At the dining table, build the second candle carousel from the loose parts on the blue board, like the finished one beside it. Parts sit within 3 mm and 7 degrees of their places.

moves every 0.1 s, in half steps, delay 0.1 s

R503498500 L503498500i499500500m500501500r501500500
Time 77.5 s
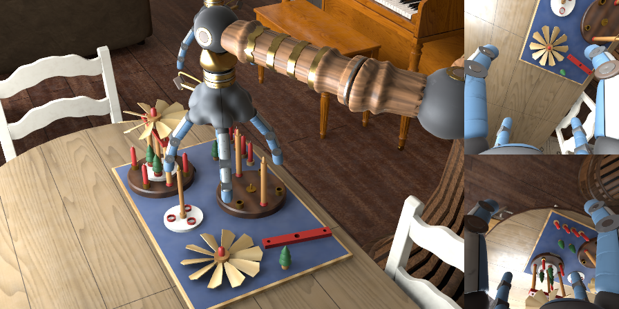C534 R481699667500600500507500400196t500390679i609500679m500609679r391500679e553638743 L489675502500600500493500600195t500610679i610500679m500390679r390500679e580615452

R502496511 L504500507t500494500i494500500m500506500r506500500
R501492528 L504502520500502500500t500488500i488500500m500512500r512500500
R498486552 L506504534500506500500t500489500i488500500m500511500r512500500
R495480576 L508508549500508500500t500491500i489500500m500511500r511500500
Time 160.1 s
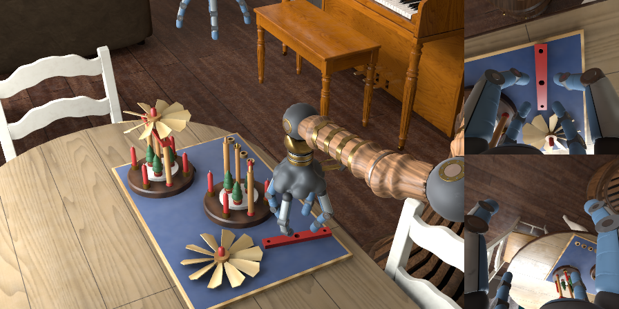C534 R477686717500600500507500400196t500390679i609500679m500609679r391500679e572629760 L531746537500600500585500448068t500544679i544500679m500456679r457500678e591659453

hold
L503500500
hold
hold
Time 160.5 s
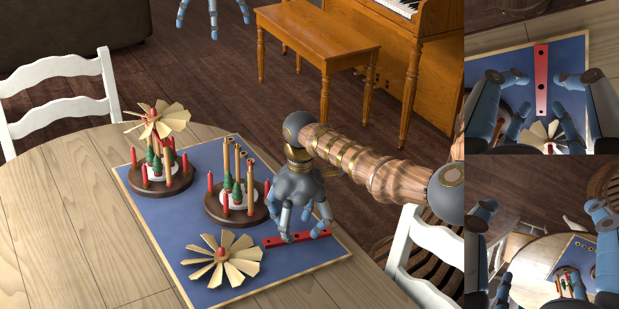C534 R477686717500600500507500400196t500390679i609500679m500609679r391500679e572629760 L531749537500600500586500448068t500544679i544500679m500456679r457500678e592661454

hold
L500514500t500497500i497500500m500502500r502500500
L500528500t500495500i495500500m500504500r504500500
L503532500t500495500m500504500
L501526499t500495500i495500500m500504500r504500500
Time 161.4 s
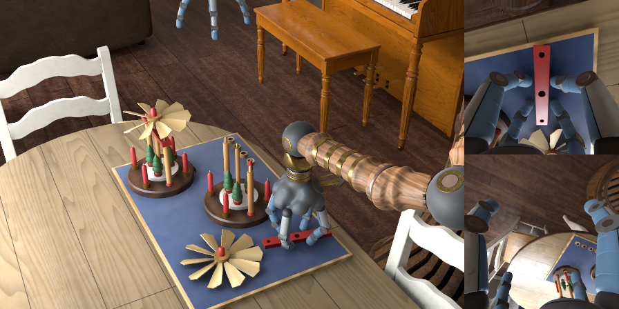C534 R477686717500600500507500400196t500390679i609500679m500609679r391500679e572629760 L531756537500600500586500448053t500535679i537500679m500462679r463500678e592665455

Lt500495500i494500499m500504500r504500500
Lt500495500i494500500m500504500r504500500
Lt500495500i495500500m500504500r504500500
Lt500499500i500501500m500505500r504500500
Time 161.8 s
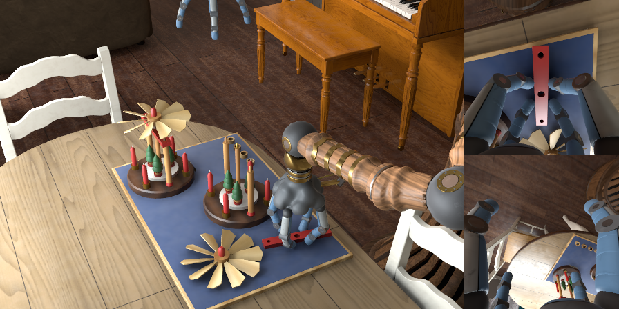C534 R477686717500600500507500400196t500390679i609500679m500609679r391500679e572629760 L531756537500600500586500448044t500530679i532500679m500467679r467500678e592665455

Lm500505500r504500500
Lm501500500r504500500
L501500499t500494498i492501497m500505498r505499498
L501484499t500489496i484500494m500511495r510499495
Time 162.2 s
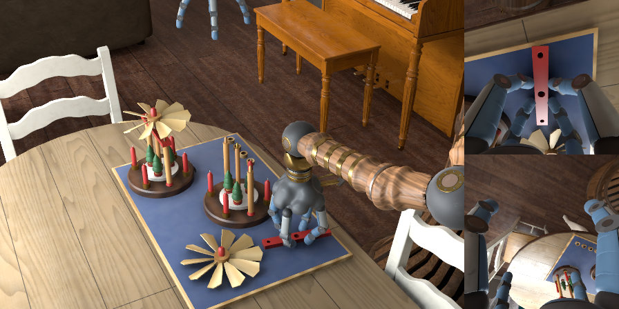C534 R477686717500600500507500400196t500390679i609500679m500609679r391500679e572629760 L531756537500600500586500448040t500530679i532500679m500470679r471501679e592664455

L500462500t500485494i479500491m499517492r515499492e492478494
L501434501501502501500t500488494i482502491m498516492e486462491
L499410501500504500500i483506492r513497493
L495398507500508500500i486510494m495512495r511494495
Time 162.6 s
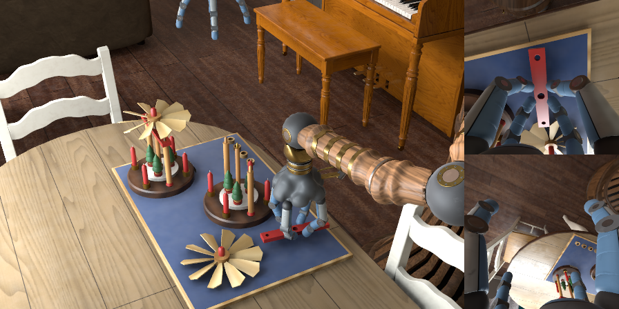C534 R477686717500600500507500400196t500390679i609500679m500609679r391500679e572629760 L531748537500600500585500448030t500525678i526494677m503474677r475504676e591660453

L491394511500512500500i487511494m494511495r511493495
L485396516500518500500
L477398523500526500500i487512494m493511495r511491495e451436511
L473408527499530499500i487513493e447436515
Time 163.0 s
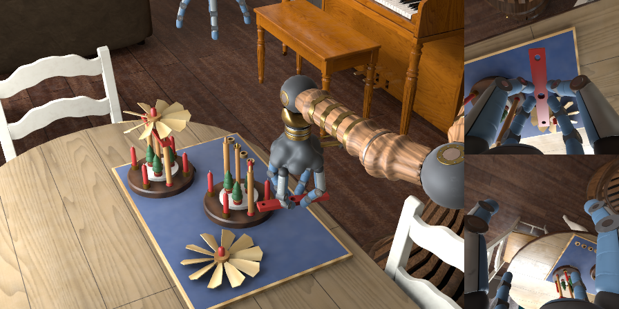C534 R477686717500600500507500400196t500390679i609500679m500609679r391500679e572629760 L529726540499600500580501440030t500525678i526494677m503475677r475504676e586649452

L471420531499534499500e446450524
L470434532501536499500i486515493m492511494r511490494e450460528
L468446531501536499500e453464528
L471458531500536500500e456468528
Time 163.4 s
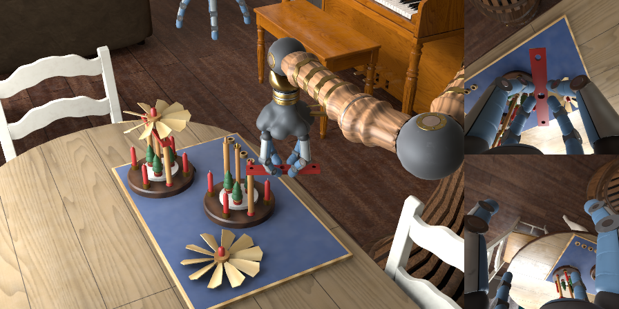C534 R477686717500600500507500400196t500390679i609500679m500609679r391500679e572629760 L522708546500600500563500422030t500525678i526495677m503475677r475504676e575636456

L471466531500536500500m490510495r511489495
L468472531500536500500
L468476531501536501500t501489495m489510495r510488495
L470480532501536501500
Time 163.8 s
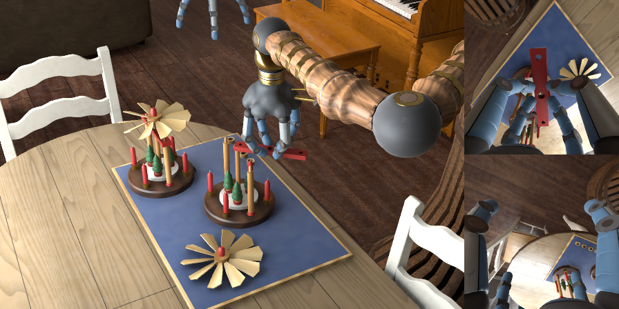C534 R477686717500600500507500400196t500390679i609500679m500609679r391500679e572629760 L515700553501600499539499408030t500525678i526495677m503475677r475503677e566630463

L470482532500536500500t501489495r511487494
L468484531500536500500
L468486531500536503500t501489494m488511494e467484535
L470486529500536503500
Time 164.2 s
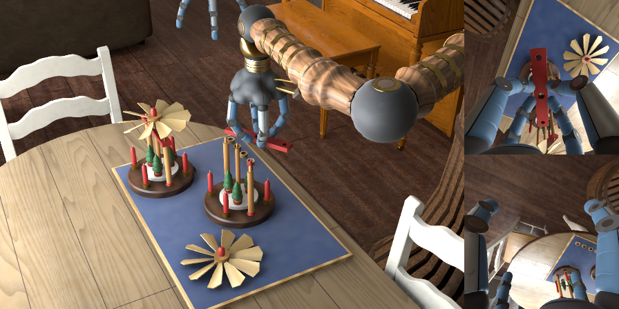C534 R477686717500600500507500400196t500390679i609500679m500609679r391500679e572629760 L508696561501600500512499401031t500525678i526495677m503475677r475503677e559628470

L471488531501536501500
L470494532500536500500
L470502529500536500500
L473518527501532501500
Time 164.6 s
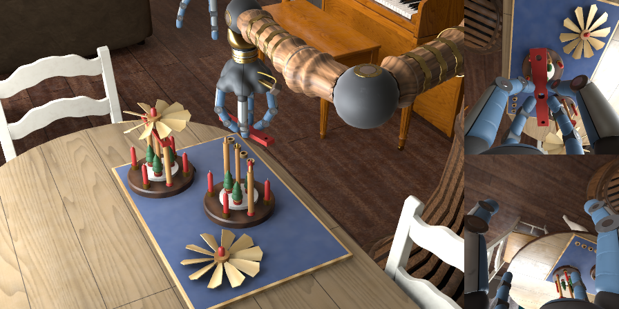C534 R477686717500600500507500400196t500390679i609500679m500609679r391500679e572629760 L500694568500600499484499401031t500525678i526495677m503475677r475503677e552626478

L480534520501524501500e483512526
L491536511500514503500e490518516
L497530500e495516510
L501518499
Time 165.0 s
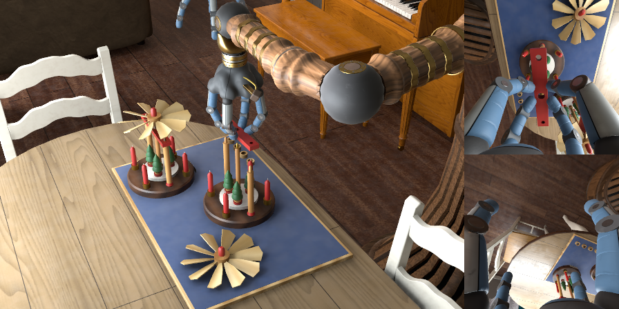C534 R477686717500600500507500400196t500390679i609500679m500609679r391500679e572629760 L495700573500600499465499406031t500525678i526495677m503475677r475503677e548628483

hold
hold
Lt501489494
L503498497t501489494
L503502495500504500500t501489494
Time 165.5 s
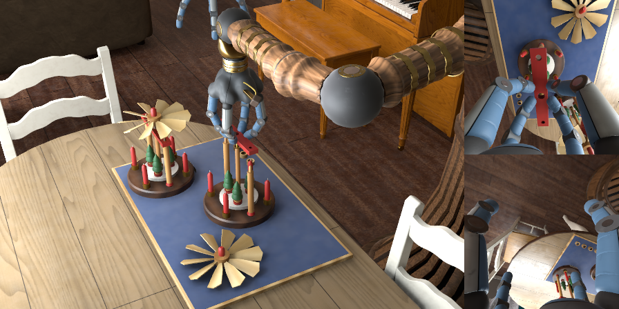C534 R477686717500600500507500400196t500390679i609500679m500609679r391500679e572629760 L495703573499600499465499406031t500525678i526495677m503475677r475503677e548629483

L503504492500506500500t501489494
L503504492500506500500t501489494
L503504495501506501500t501489494
L502508496t502489494
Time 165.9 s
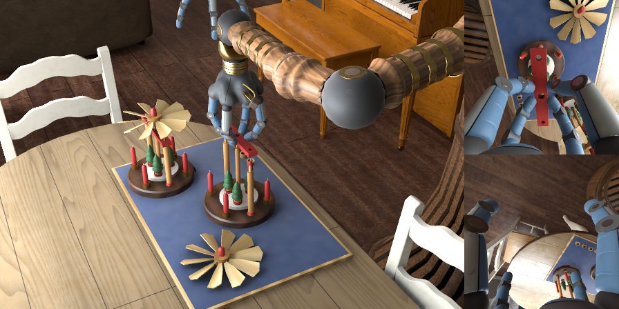C534 R477686717500600500507500400196t500390679i609500679m500609679r391500679e572629760 L495704572500600499462499408031t500525678i526495677m503475677r475503677e549629482

L503512497t502489494
L503514497t502489494
L501516499t502489494
L501518499t502489495
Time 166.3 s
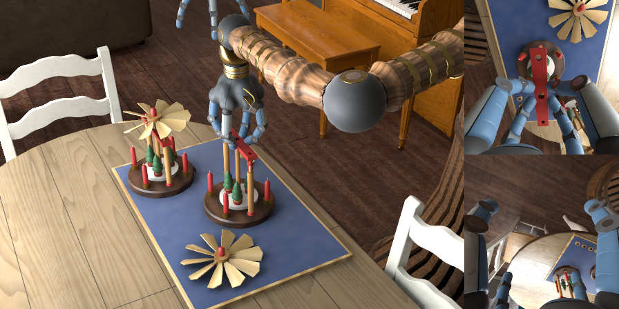C534 R477686717500600500507500400196t500390679i609500679m500609679r391500679e572629760 L495706572499600500460499408031t500525678i526495677m503475677r475503677e550631482

L501518499t502489495
L503516497t502489494
L503516497t502489494
L503518497t502489494
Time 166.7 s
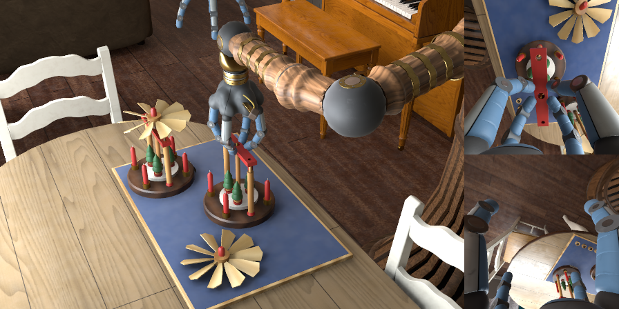C534 R477686717500600500507500400196t500390679i609500679m500609679r391500679e572629760 L495711572499600500461499408031t500525678i526495677m503475677r475503677e550634482

L501518499t502489494
L501518499t502489494
L501516499t502489494
L503508497t502489494
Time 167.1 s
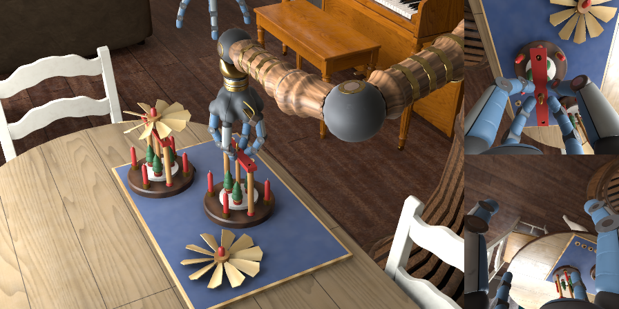C534 R477686717500600500507500400196t500390679i609500679m500609679r391500679e572629760 L495715572499600500461499408031t500525678i526495677m503475677r475503677e550637483

Lt502489494
Lt502489494
Lt502489494
Lt501492496i489505495m496508496r508496496
Lt500497499i496504499m497503499r503497499
Lt500501500i501500500m500499500r499500500
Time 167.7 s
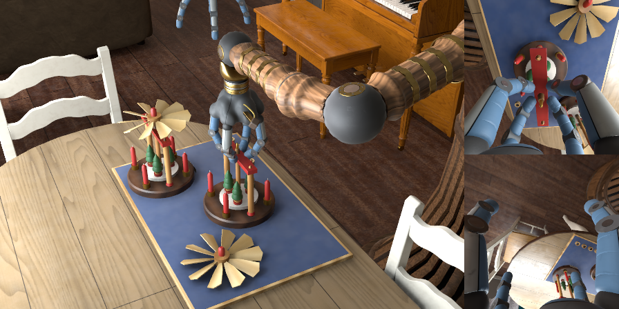C534 R477686717500600500507500400196t500390679i609500679m500609679r391500679e572629760 L495716572499600500461499408031t500525678i526495677m503474677r475503677e550637482

Lt500502500i501501500m499499500r498499500
Lt500502500i502501500m499498500r498499500
Lt500502500i502501500m499498500r497499500
Lt500507500i506502500m498494500r493499501
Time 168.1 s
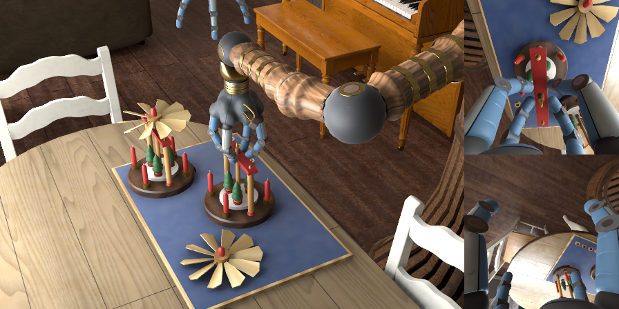C534 R477686717500600500507500400196t500390679i609500679m500609679r391500679e572629760 L495716572499600500461499408035t500527678i528494678m504473677r473504677e550637482

Lt500509500i509505500m497491501r490497501
Lt500507500i507505500r492497501
Li504503501m498496501r496498501
L501496499i501501501m499499501
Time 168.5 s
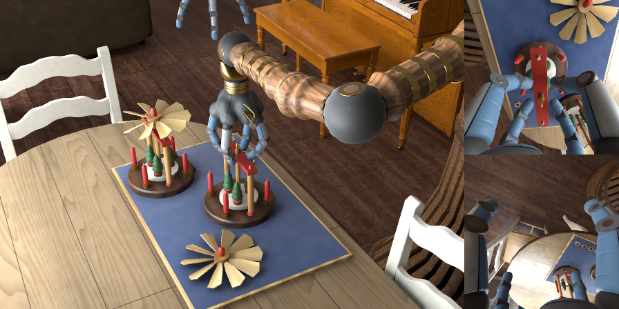C534 R477686717500600500507500400196t500390679i609500679m500609679r391500679e572629760 L495716572499600500461499408051t500536678i535498678m501465678r465501678e550637482

L501482499i500501501e494486505
L503462497e494476502
L505436490e497468497
L508422479t500500501e505460485
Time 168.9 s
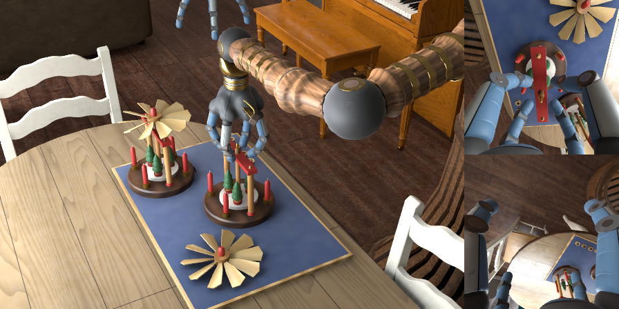C534 R477686717500600500507500400196t500390679i609500679m500609679r391500679e572629760 L495712572499600500461499408053t500536678i537500679m501464679r464500678e550634482

L511434458
L515462439
L519496419500500497500
L519524406e552512444
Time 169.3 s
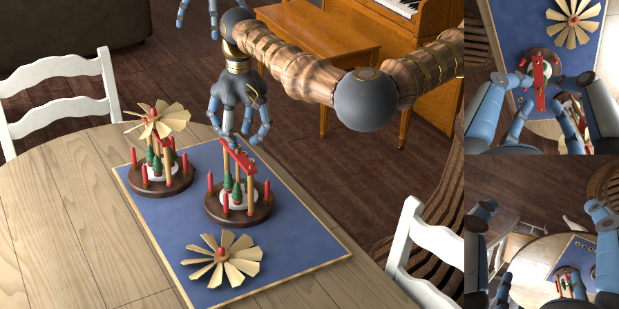C534 R477686717500600500507500400196t500390679i609500679m500609679r391500679e572629760 L497699563498600500461499408053t500537679i536500679m501464679r464500678e554627475

L509540401e551518449
L498544403e546522459
L480544408e534524472
L466544413e524520482
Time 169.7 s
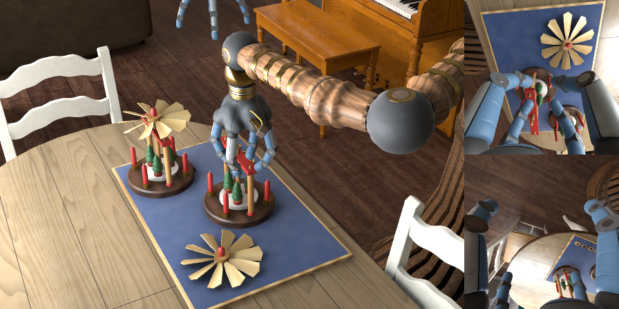C534 R477686717500600500507500400196t500390679i609500679m500609679r391500679e572629760 L499706543500600500460500408053t500537679i536500679m501464679r464500678e566631463

L455550419e512520492
L453558429
L463572442
L472584456
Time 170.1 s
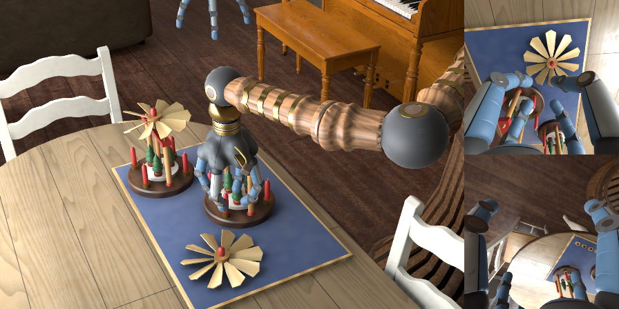C534 R477686717500600500507500400196t500390679i609500679m500609679r391500679e572629760 L489718525501600500460500408053t500537679i536500679m501464679r464500678e570636460

L483588472e495542515
L492584488
L499562499
L501538501
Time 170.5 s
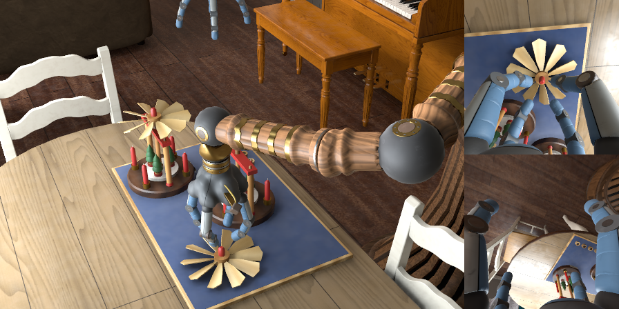C534 R477686717500600500507500400196t500390679i609500679m500609679r391500679e572629760 L485737518501600500461500408053t500537679i536500679m501464679r464500678e570645462

L501518501
hold
L503498500
hold
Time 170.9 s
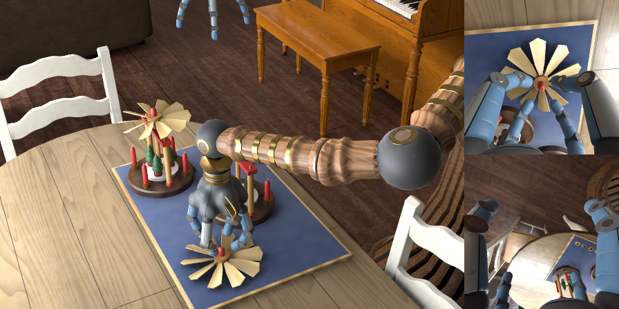C534 R477686717500600500507500400196t500390679i609500679m500609679r391500679e572629760 L484743519500600500461500408053t500537679i536500679m501464679r464500678e570648463

L501500499t500496500i497500500m499503500r502500501
L503514500t500494500i495500500m499505500r504500501
L503528500t500494500i495500500r504500500
L503530500t500494500i495500500m500505500r506500500
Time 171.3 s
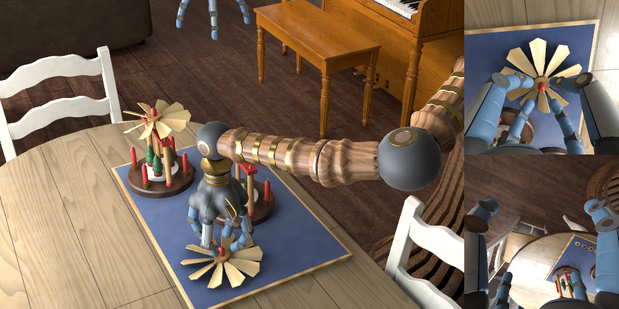C534 R477686717500600500507500400196t500390679i609500679m500609679r391500679e572629760 L485745519500600500461500408045t500532679i533500679m500467679r466500679e571649463

L501526499t500494500i495500500m500505500r506500500
L501514499t500494500i495500500m500505500r505500500
Lt500494500i494500500m500505500r506500500
Lt500494500i494500500m500505500r506500500
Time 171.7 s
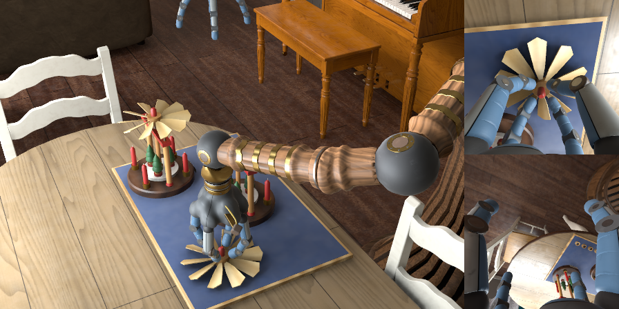C534 R477686717500600500507500400196t500390679i609500679m500609679r391500679e572629760 L484749519500600500461500408033t500525679i528500679m500472679r472500679e571653465

Lt500494500i494500500m500505500r506500500
Lt500494500i494500500m500506500r506500500
Lt500494499i494500499m500506499r506500499
Lt500494499i494500499m500506499r506500499
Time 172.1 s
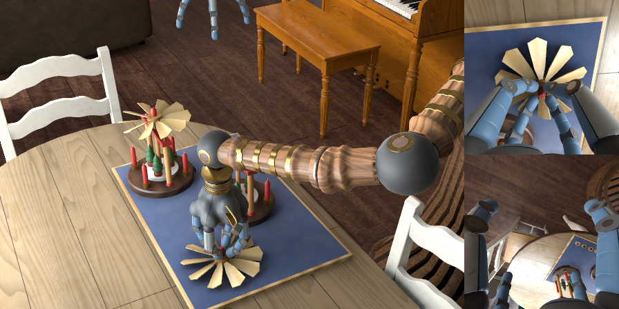C534 R477686717500600500507500400196t500390679i609500679m500609679r391500679e572629760 L484749519500600500461500408020t500518680i521500679m500478679r479500680e571652465

Lt500494500i494500500m500506500r506500500
Lt500497500i495500500r505500500
Lt500501500i499500500m500499500r505500500
Lt500496497i496500497m500505497r504500497
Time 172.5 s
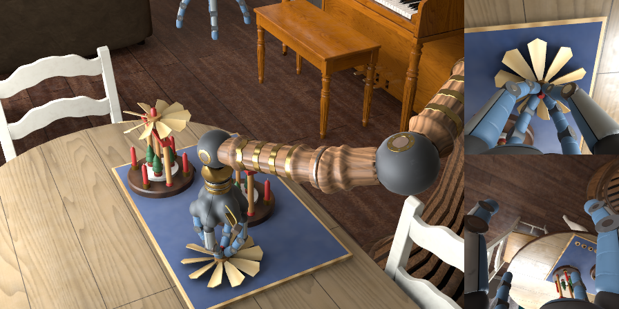C534 R477686717500600500507500400196t500390679i609500679m500609679r391500679e572629760 L484749519500600500461500408012t500514680i516500680m500482680r484500680e571652465

Lt500490495i489500494m500512493r510499494
Lt500487493i483500490m500518490r515500490
Lt500490495i486500493m500515493r512500493
L503496500m500515492
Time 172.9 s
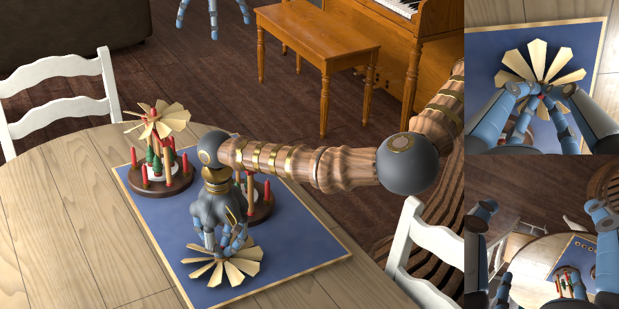C534 R477686717500600500507500400196t500390679i609500679m500609679r391500679e572629760 L484749519500600500461500408010t500512679i515500679m500482679r485500678e571653465

L503482500r512500493e493488501
L501464499m501515492e493478498
L501438499e495468494
L503418503t500490494i485500491m501516491r514500492e495460491
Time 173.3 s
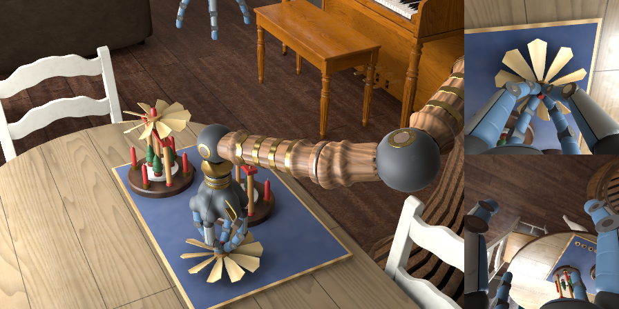C534 R477686717500600500507500400196t500390679i609500679m500609679r391500679e572629760 L485744519500600500461499408010t500512679i515500679m500482679r485500678e570650464

L504404507t500488493i483500490m501518490r515500491e495456491
L505400512t500487493i482500489m501520489r517500490e490452495
L505398517e484448500
L506402524e484452503
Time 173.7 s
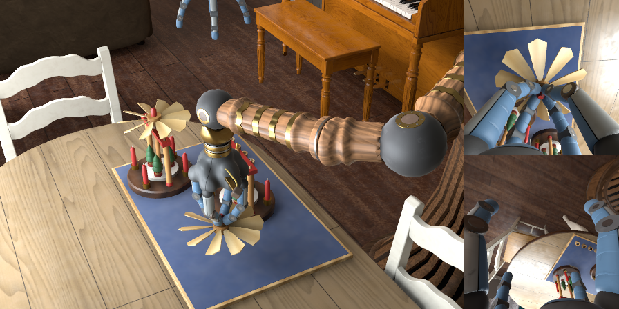C534 R477686717500600500507500400196t500390679i609500679m500609679r391500679e572629760 L485723521499600499461499408009t500512679i515500679m500483679r485500678e570640461

L508404533501502499500e483456507
L509408543e479458513
L512418556e470458521
L517430568
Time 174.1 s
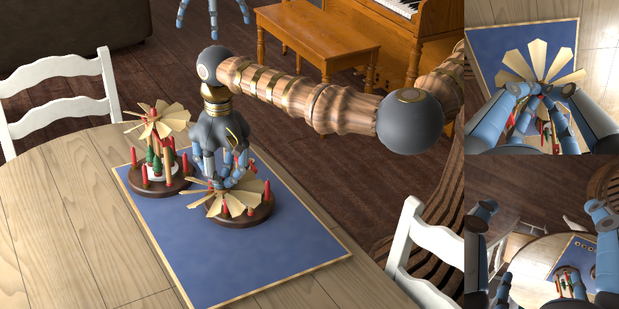C534 R477686717500600500507500400196t500390679i609500679m500609679r391500679e572629760 L487703529499600500460500408009t500512679i515500679m500483679r485500678e568629461

L518444580
L517456589
L521474593500502500500e453490549
L521482596e453488552
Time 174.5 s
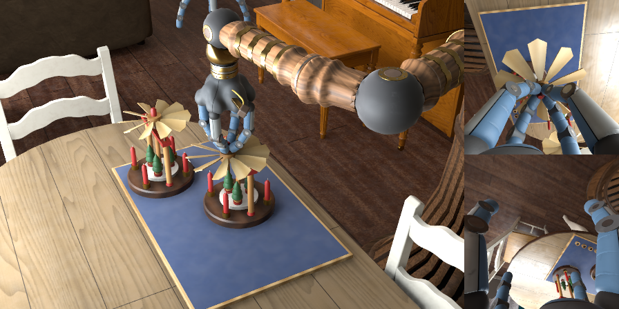C534 R477686717500600500507500400196t500390679i609500679m500609679r391500679e572630760 L490692548499600500460499408009t500512679i515500679m500483679r485500678e561623468

L521488596e454490554
L521494591501502499500
L517506570
L511522546
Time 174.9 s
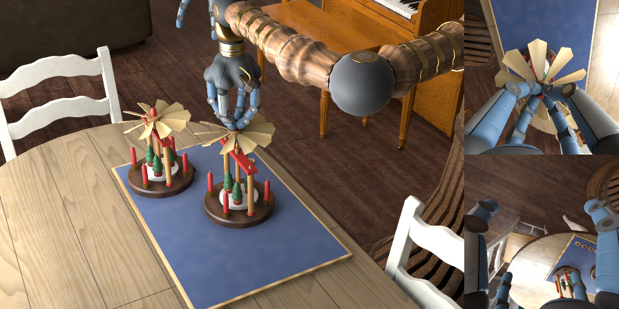C534 R477686717500600500507500400196t500390679i609500679m500609679r391500679e572629760 L494690568500600499458499409009t500512679i515500679m500483679r485500678e551620479

L507530520
L504528504
L503516497
hold
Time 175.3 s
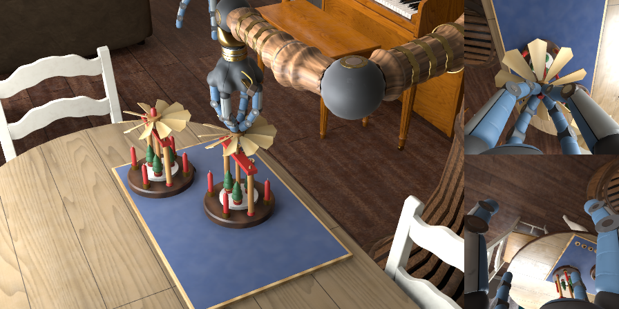C534 R477686717500600500507500400196t500390679i609500679m500609679r391500679e572629760 L495696573500600500459500409009t500512679i515500679m500483679r485500678e548625483

hold
hold
L502504496501498499500
L499510493501496499500
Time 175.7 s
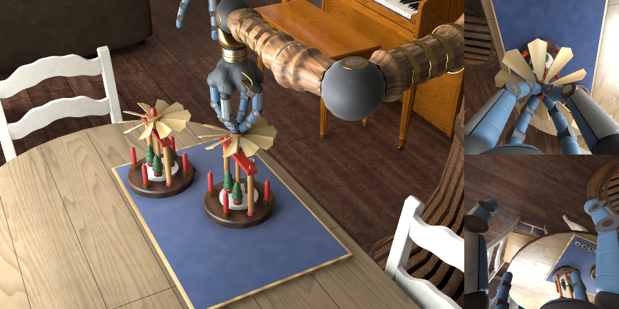C534 R477686717500600500507500400196t500390679i609500679m500609679r391500679e572629760 L495696573500600500459500409009t500512679i515500679m500483679r485500678e549625483

L500512494
L502512496i482499489m501520488r516501490e497504505
L503512497e497504505
L501514499500500500500e497508505
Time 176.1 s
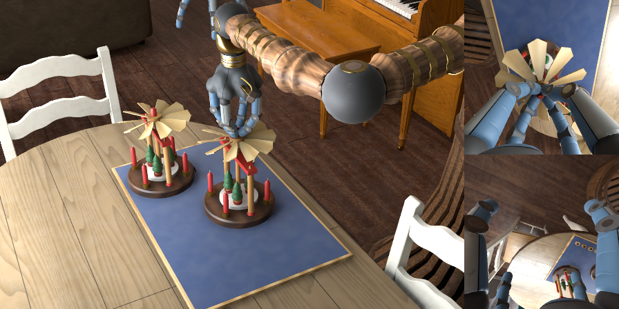C534 R477686717500600500507500400196t500390679i609500679m500609679r391500679e572629760 L495699572501600500460500408009t500512679i515500679m500483679r485500678e549626482

L503518497
L503516497
L503508497
hold
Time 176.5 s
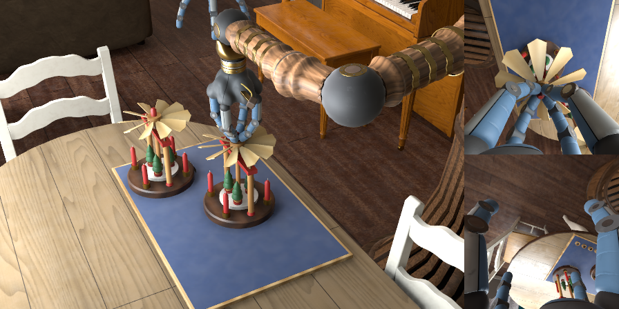C534 R477686717500600500507500400196t500390679i609500679m500609679r391500679e572629760 L495703572501600500460501408009t500512679i515500679m500483679r486500678e549628482

hold
L501500499t500491495i486499493m501515492r512500494
Lt500497499i495500498m500505498r504500498
Lt500501500i501500500m500499500r499500500
Lt500501500m500499500r499500500
Lt500502499i502500499m500498499r498500499
Lt500502499i502500499m500498499r498500499
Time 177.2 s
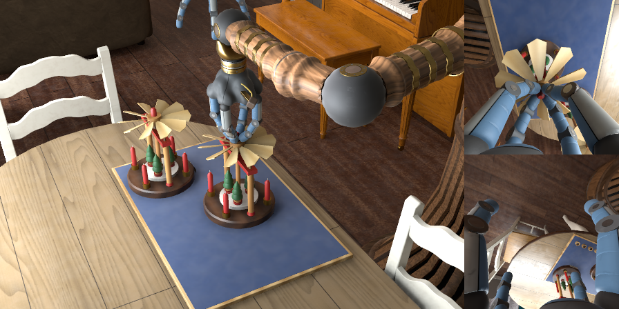C534 R477686717500600500507500400196t500390679i609500679m500609679r391500679e572629760 L495703572501600500460500408013t500513680i516500679m499481680r484500679e549628482

Lt500507500i506500500m500495500r494500500
Lt500512500i511500500m500490500r489500500
Lt500516500i515500501m500486500r485500501
Lt500514500i514500501m500487500r486500501
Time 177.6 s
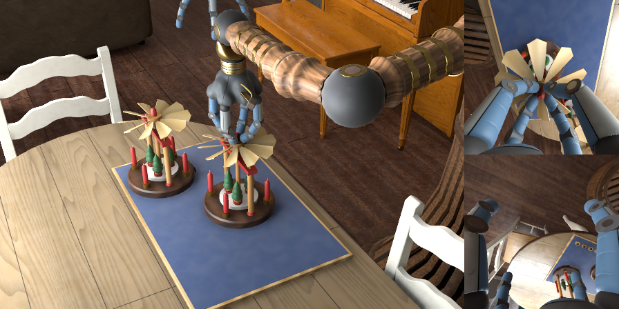C534 R477686717500600500507500400196t500390679i609500679m500609679r391500679e572629760 L495703572501600500460500408024t500520679i522500678m499476679r479500678e549629482

Lt500509500i509500500m501493500r491500500
Li504500500r496500500
hold
hold
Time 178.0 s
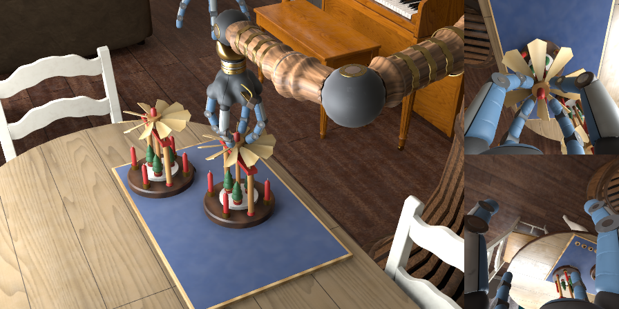C534 R477686717500600500507500400196t500390679i609500679m500609679r391500679e572629760 L495703572501600500460500408050t500534679i535500679m500465679r465500679e549629482

L503496497
L503484497
L506468500
L518450503
L531436505e500468497
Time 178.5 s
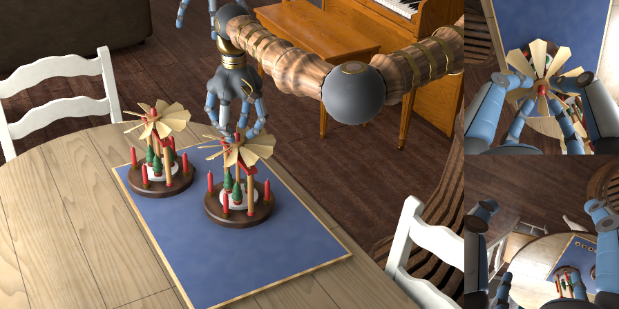C534 R477686717500600500507500400196t500390679i609500679m500609679r391500679e572629760 L496698572501600500460500408050t500534679i535500679m500465679r465500679e549627482

Re493502495 L545428508e503460495
Re493504495 L556428509e503460495
Re493506495 L556436509e503468495
L548444509
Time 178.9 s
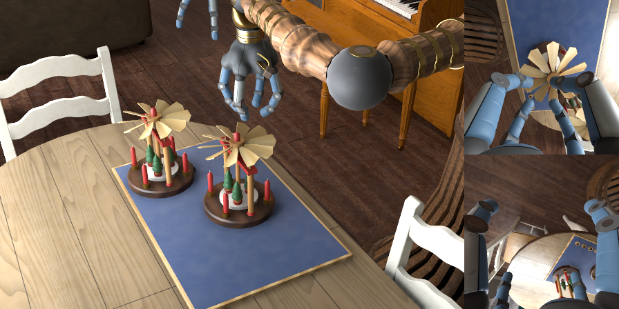C534 R477686717500600500507500400196t500390679i609500679m500609679r391500679e572629760 L506683574500600500460500408050t500534679i535500679m500465679r465500679e550619480

L535460506
L522476504
L513488499
hold
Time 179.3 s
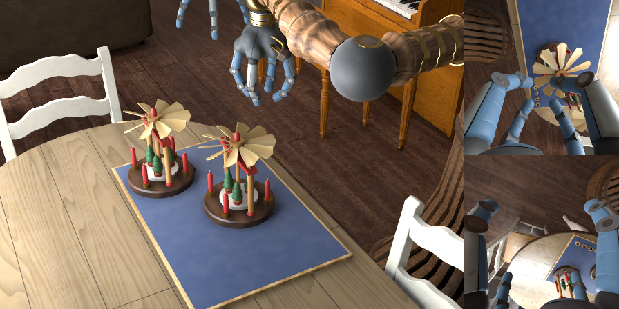C534 R477686717500600500507500400196t500390679i609500679m500609679r391500679e572630760 L512676576500600500460500408050t500534679i535500679m500465679r465500679e551614479

hold
hold
hold
hold
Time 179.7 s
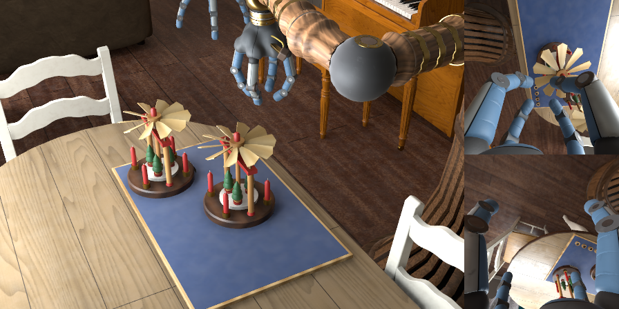C534 R477686717500600500507500400196t500390679i609500679m500609679r391500679e572630760 L512675576501600500460500408050t500534679i535500679m500465679r465500679e551614479

hold
hold
hold
hold
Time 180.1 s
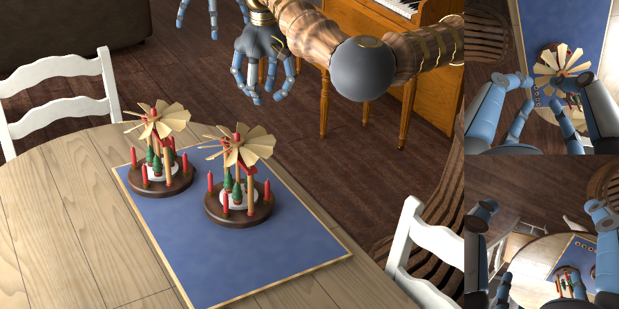C534 R477686717500600500507500400196t500390679i609500679m500609679r391500679e572630760 L512676576501600500460500408050t500534679i535500679m500465679r465500679e551614479

hold
